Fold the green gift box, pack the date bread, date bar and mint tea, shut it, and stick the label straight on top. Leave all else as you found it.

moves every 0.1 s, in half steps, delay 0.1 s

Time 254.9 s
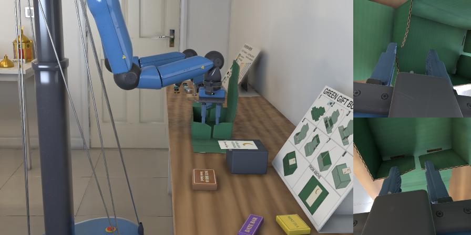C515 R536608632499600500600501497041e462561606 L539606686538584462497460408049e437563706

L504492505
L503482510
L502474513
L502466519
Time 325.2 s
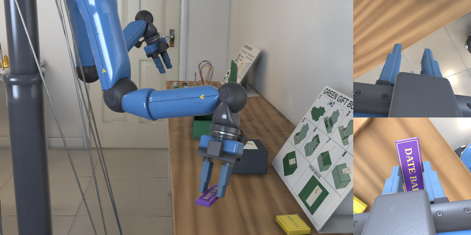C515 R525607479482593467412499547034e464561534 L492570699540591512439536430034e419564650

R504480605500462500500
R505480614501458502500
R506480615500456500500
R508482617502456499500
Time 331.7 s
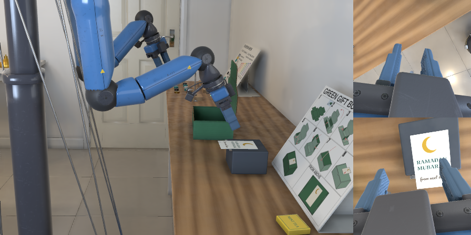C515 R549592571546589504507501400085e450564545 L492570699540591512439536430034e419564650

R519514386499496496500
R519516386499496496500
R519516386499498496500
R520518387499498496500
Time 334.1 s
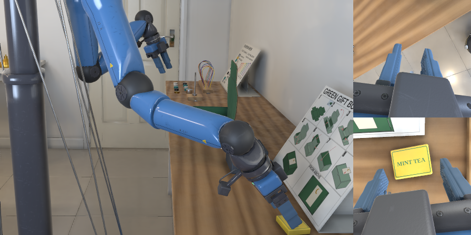C515 R569617472556582511519500402085e477554517 L492570699540591512439536430034e419564650

R515522504
R508510501
hold
hold
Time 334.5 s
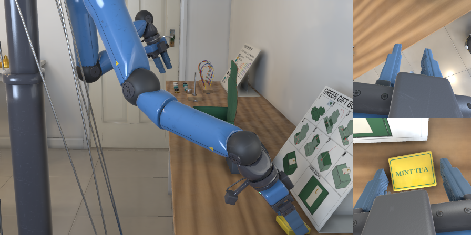C515 R573622473556582511519500402085e480552515 L492570699540591512439536430034e419564650

R500500500500500500497
hold
hold
R500498500
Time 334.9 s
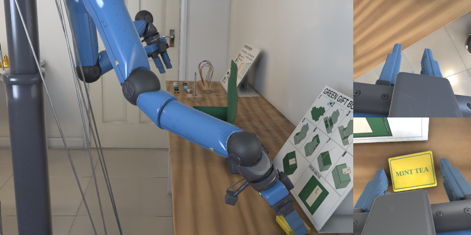C515 R573622473556582511519500402085e480552515 L492570699540591512439536430034e419564650

R500498500500500500497
hold
R498500501500500500497
hold
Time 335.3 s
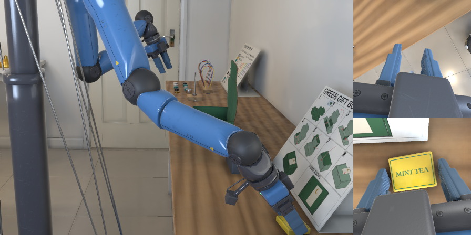C515 R573622473556582511519500402079e480552515 L492570699540591512439536430034e419564650

R500500500500500500497
hold
R500498500500500500497
hold
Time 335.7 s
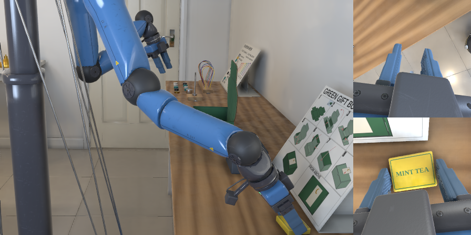C515 R573622473556582511519500402073e480552515 L492570699540591512439536430034e419564650

R500500500500500500497
hold
hold
R500496500
R500492500
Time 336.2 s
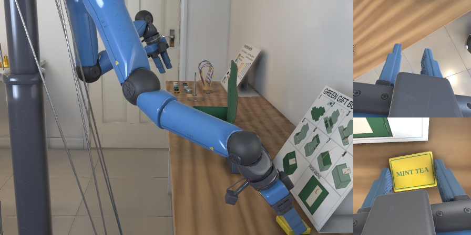C515 R573622473556582511519500402069e480552515 L492570699540591512439536430034e419564650

R500482500
R498472501
R497462500
R500456500
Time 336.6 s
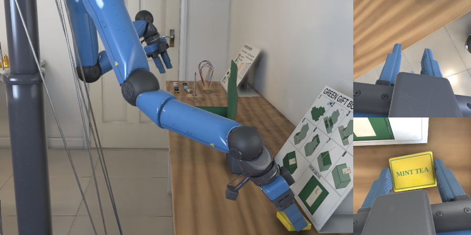C515 R573618473556582511519500402069e479552516 L492570699540591512439536430034e419564650

R502452499
R500454500
R500472500
hold
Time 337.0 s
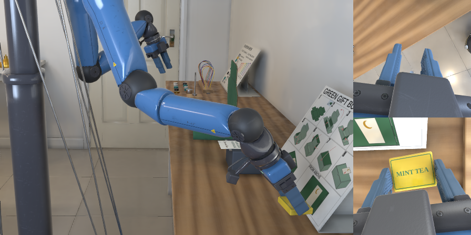C515 R573608473556582510519500402069e478553517 L492570699540591512439536430034e419564650

R500498500
hold
R498498504
R495494526
R488490554
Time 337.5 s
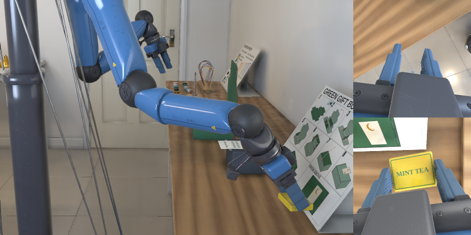C515 R573607473556582511519500402069e478554517 L492570699540591512439536430034e419564650

R482484579500498500500
R479478598
R476476608500498500500
R474478609500496500500
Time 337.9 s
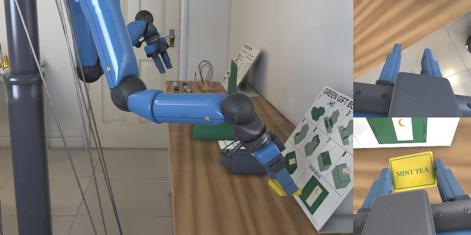C515 R569604489556582511519500402069e470559527 L492570699540591512439536430034e419564650

R474480609
R476480611502496499500
R476480611
R476482611
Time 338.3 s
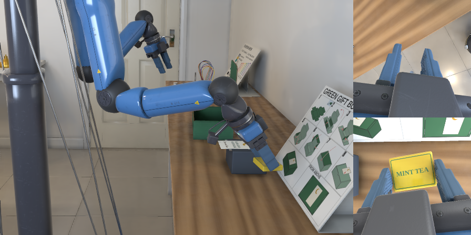C515 R564599514556582512521500402069e458563538 L492570699540591512439536430034e419564650

R474484612500496500500
R474486612
R476486611503496500500
R476488611503496500500
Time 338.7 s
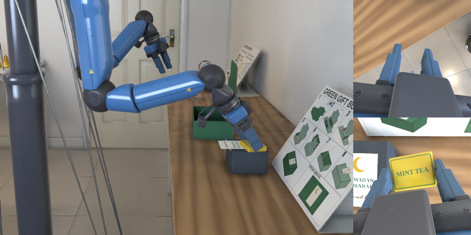C515 R558595539556582512523499403069e448564543 L492570699540591512439536430034e419564650

R474492612
R474492612500496500500
R474494612
R474496612502496499500
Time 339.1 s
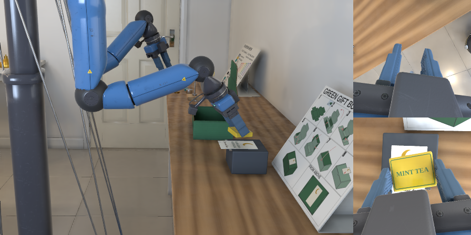C515 R552593564555582514525499403069e443564543 L492570699540591512439536430034e419564650

R474498612503496500500
R475498614501496502500
R475500614500496500500
R474500612500496500500
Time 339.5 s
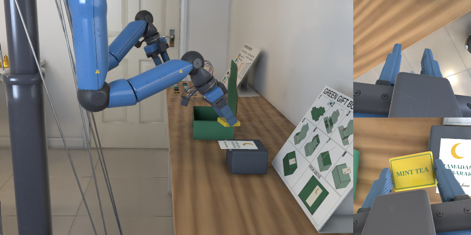C515 R547592589555582515527500404069e446564544 L492570699540591512439536430034e419564650

R474500612501496502500
R473502610501496502500
R472502606
R476500598502496499500
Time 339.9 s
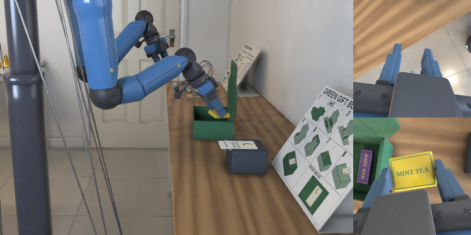C515 R542592611555582516529500404069e453563551 L492570699540591512439536430034e419564650

R480498580
R485498556
R493498528
R499498508
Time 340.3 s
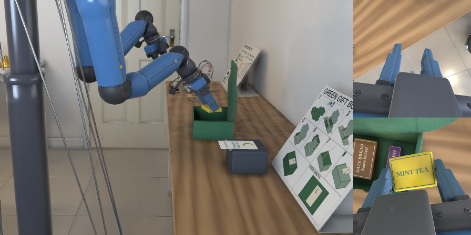C515 R536593632555582518531500405069e457562559 L492570700540591512439536430034e419564650

hold
hold
hold
hold
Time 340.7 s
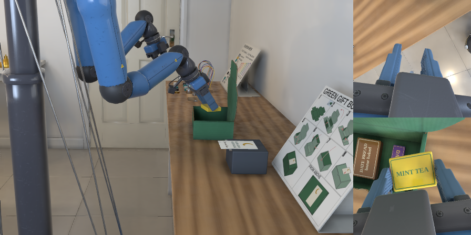C515 R536592633555582518531500405069e458561560 L492570699540591512439536430034e419564650

B501505497
B502513492
B503522487
B504530482
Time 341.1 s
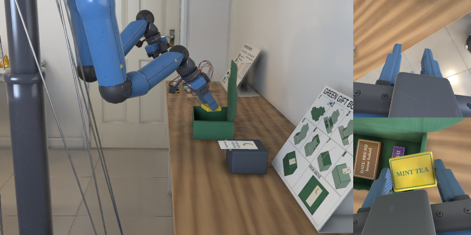C515 R536592634555582517530500405069e457561562 L493570701540591512437537431034e419564653

B505538477
B506544473
B507549470
B508553468
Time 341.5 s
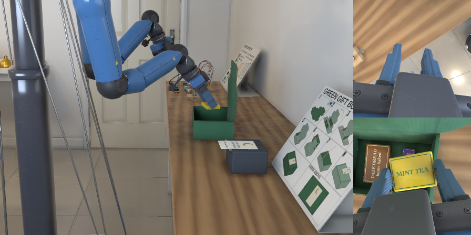C515 R537592643556582513522500403069e453561575 L499570713541591508433537436034e421564668

B508555466
B508556465
B509556466
B509555467
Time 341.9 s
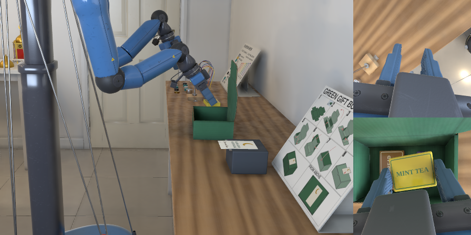C515 R539592654557582507512500401069e448561595 L509570728542591504426536443034e427564691

B508552468
B507547471
B506541475
B504535479
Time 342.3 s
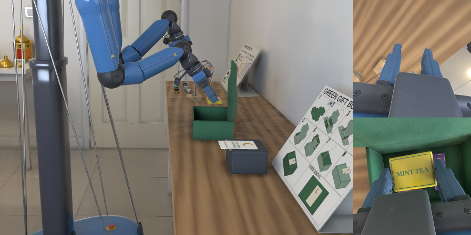C515 R542593665558582501503500400069e446561615 L519570741542591500421536451034e434564713

B503527483
B502519488
B502510493
hold
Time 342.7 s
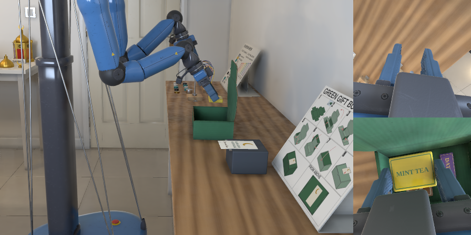C515 R544593670558582499498500400069e445561626 L524570747542591498419536454034e439564724

hold
hold
hold
hold
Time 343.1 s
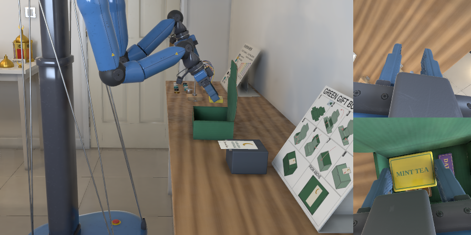C515 R544593669558582499498500400069e445561626 L524570746542591498419537455034e439564724

hold
hold
hold
hold
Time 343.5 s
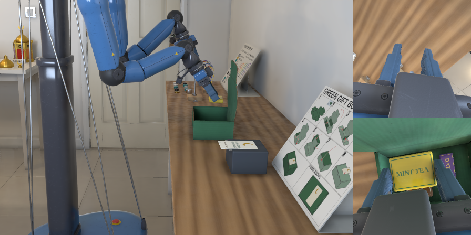C515 R544593670558582499498500400069e445561626 L524570747542591498419536454034e439564724

hold
R497528500
R496558501
R497574500
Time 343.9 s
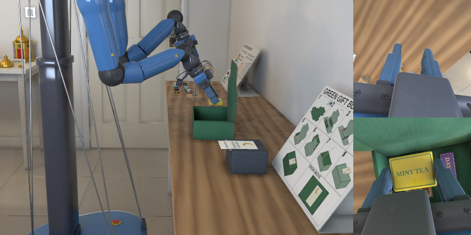C515 R543597669557582499498500400069e445562626 L524570746542591498419536455034e439564724

R499576498
R499568498
R497552500
R498532501
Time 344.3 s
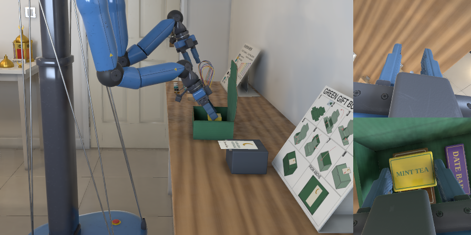C515 R543613669558582498498500400069e443562625 L524570746542591498419536455034e439564724

R498518501500498500513
hold
hold
hold
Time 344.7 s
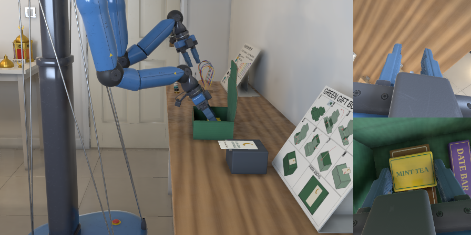C515 R543616669558582499498500400069e443562625 L524570746542591498419536455034e439564724

hold
hold
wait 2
R499486498 L522508479495508504500
R497468500 L545516456488516507500
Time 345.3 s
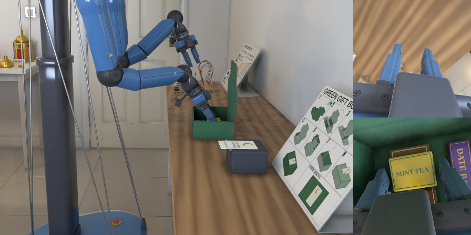C515 R543616669558582499498500400082e443562625 L525570746542591497418536455034e439564724

R494450499 L564522439480524513500
R494440495501498502500 L576526428475530516500
R496450465501480502500 L581528422472534516500
R497462430500460500500 L580526420470536517500
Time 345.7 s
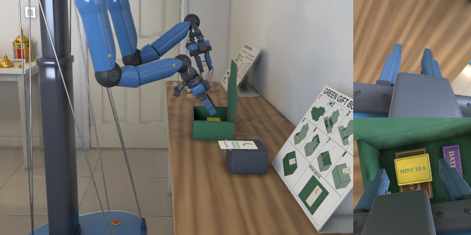C515 R542605668557582501502501400082e442562624 L540576732529592475408521468034e453562728

R493468408500448500500 L576522421469538518500
R487468400500442500460 L571520424468538517500
R488470397500438500460 L556516438474532515500
R492472396500436500460 L542510453478524511500
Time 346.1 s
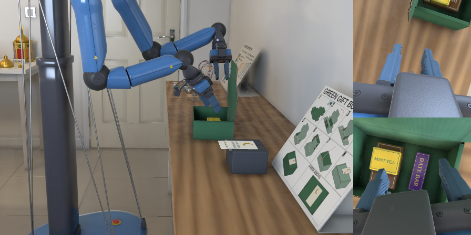C515 R540597647551582524541501409082e433564616 L556581714505586449400502493034e475554730

R502472396500436500500 L524504475488514507500
R511472394498438501460 L508500494
R526472395498438501473
R538472401498436501500
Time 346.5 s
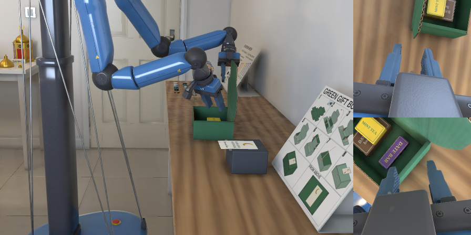C515 R541591624534582546579501438042e442563613 L560582710497582443400497502034e485548731

R556470421498434501500
R568468444498434501500
R562472479500444503500
R549478506500458500500 L500500500
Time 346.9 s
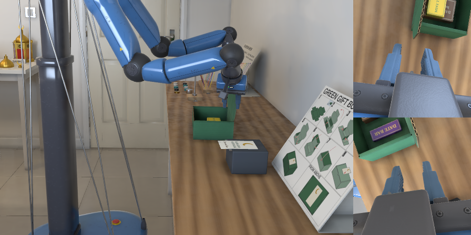C515 R553584608508582557599502483034e470552601 L560582710497582443400498502034e484548731

R527486512499478498500
hold
R498498501500500500500
R500500500500500500500
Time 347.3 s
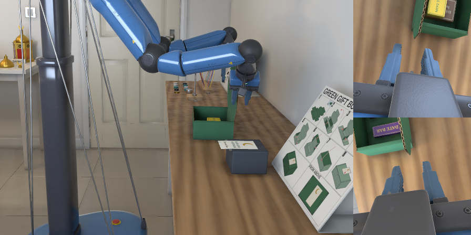C515 R558582610499582558600502498034e483544599 L560582710497582443400498502034e485548731

hold
hold
hold
L500500503
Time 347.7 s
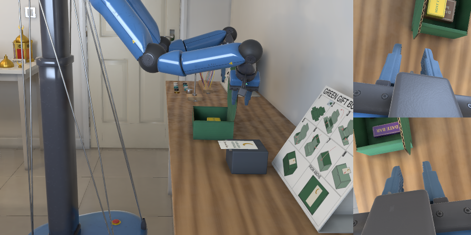C515 R559582610499582558600502498034e483544599 L560582710497582443400498502034e484548731

L500500503
hold
R500500500
hold
hold
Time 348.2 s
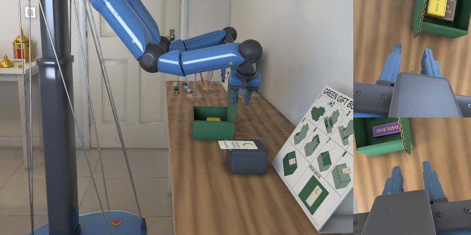C515 R559582610499582558600502498034e483544599 L561582710497582443400498502034e485548731

R499498518 L499500488499500498500
R499498536 L498498474
R498500544 L498498464
R500500543 L499498458
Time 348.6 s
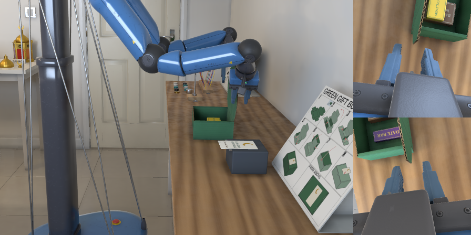C515 R559582615499582557600502498034e482545600 L560582706498582443400498502034e484549730

R500500537 L498500461
R500500527 L498500471
R499498516 L499500486
hold
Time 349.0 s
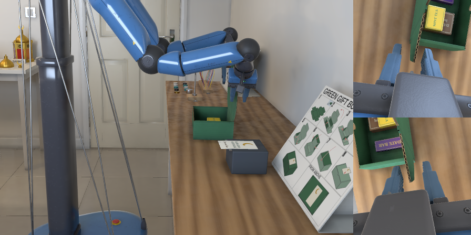C515 R559582622499582557600502498034e481546604 L560582699498582443400498502034e483549727

hold
R499500498500500500466 L498500501500500500466
hold
L500498500
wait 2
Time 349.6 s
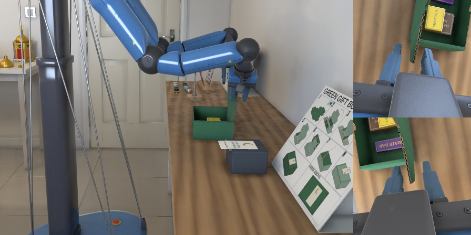C515 R559582622499582557600502498034e481546604 L560582699498582443400498502034e483549726

hold
hold
hold
hold
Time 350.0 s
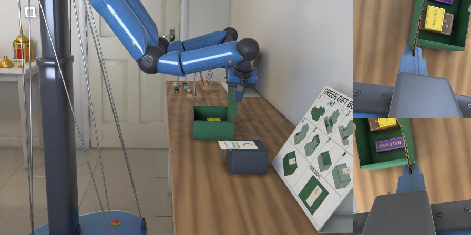C515 R559582622499582557600502498002e481546604 L560582699497582443400498502002e483549726

hold
R493500500500512497500 L494502499500488497500
R488502501499526496500 L487502500499476496500
R482502503500538497500 L480502497500464497500
R479502506499546498500 L479504496499454498500
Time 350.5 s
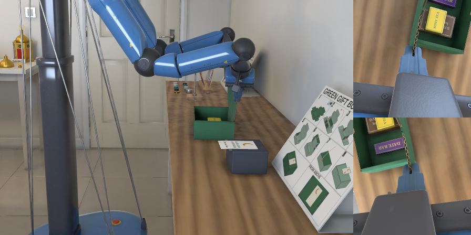C515 R557582622506582557599500489002e477549605 L559582699504582443400500493002e479552726

R479502508500552500500 L478504494500446500500
R480504510501558502500 L478504491498442501500
R480502513500562503500 L479504488498438501500
R480502517500562503500 L479502486500438503500
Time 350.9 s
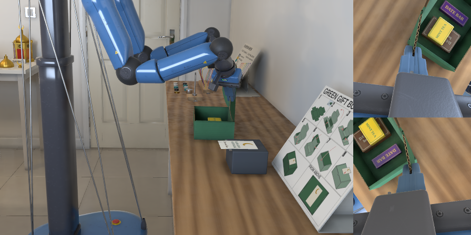C515 R553582624529582550587499451002e461557609 L554582698526582449411501455002e463559724

R482502519500562503500 L481502482500436503500
R484504522498562501500 L483504480500436500500
R487504522498562501500 L486504478500438500500
R489504526500562503500 L489504478498438501500
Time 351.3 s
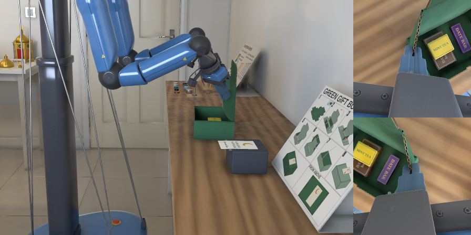C515 R549582627549581531554499416002e445562614 L550582694548581467443500418002e448563721

R494502525500558503500 L493502478500442503500
R497502522500552503500 L497502480500448503500
R498502521501544502500 L498502481498454501500
R498504517502536499500 L496504485499464498500
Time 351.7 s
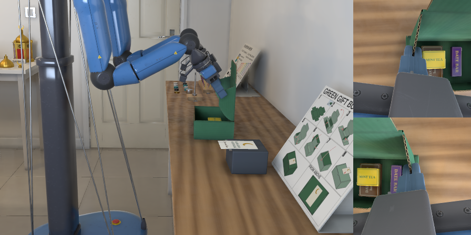C515 R547582632558581506511500401002e440563617 L548582689557582491484500401002e444563719

R486512511501522484500 L487512492498478484500
R475520506500508470500 L475520496499490468500
R465524504500502463500 L466524501500496463500
R466526501500500463500 L467526502500500463500
